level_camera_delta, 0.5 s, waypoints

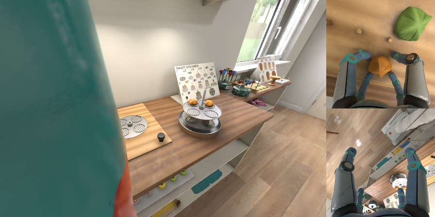R 328 -77 15, 0 100 0, -50 0 87, 126, tips 0 -73 123, 72 0 123, 0 72 123, -72 0 123. L -319 402 262, 0 100 0, 3 0 100, 63, tips 0 38 123, 38 0 123, 0 -38 123, -38 0 123. Base. Head 60 32. Camera 428, 0 53 85, 100 0 0

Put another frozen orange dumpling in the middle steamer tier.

R500500500 L499500500500500500490t500495500i495500500m500505500r505500500 B500500500 E499500
